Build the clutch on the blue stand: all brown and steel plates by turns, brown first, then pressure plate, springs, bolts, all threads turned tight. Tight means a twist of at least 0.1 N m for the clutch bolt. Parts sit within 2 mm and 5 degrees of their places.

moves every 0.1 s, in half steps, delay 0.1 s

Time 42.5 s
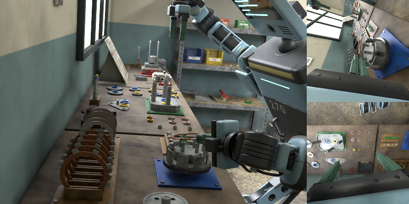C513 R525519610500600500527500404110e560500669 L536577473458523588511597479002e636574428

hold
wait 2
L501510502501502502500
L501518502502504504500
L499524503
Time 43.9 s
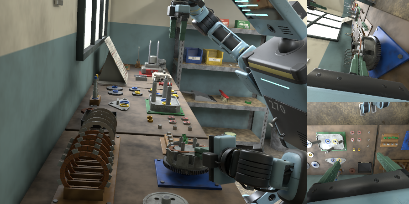C513 R525519610500600500527500404110e560500669 L536585473459522589509597480002e635579431

L502498495500500500509
L505498491
L508496483
L511494475500500500509
L513492470500500500509
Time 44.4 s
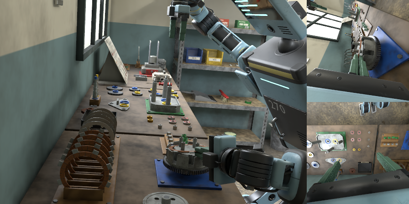C513 R525519611500600500527500404110e560500669 L536585473459522589509597480003e636578430

L510488473500500500522
L506464489
L500434500496500500500
L483420517484498503500e483458486
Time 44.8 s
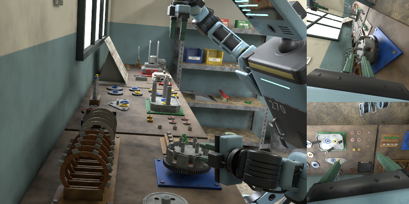C513 R525519610500600500527500404110e560500669 L539583468459522589510597480023e637576429

L466424531474494505500
L454440539466494507500
L450456543464494508500
L447468542462492509500
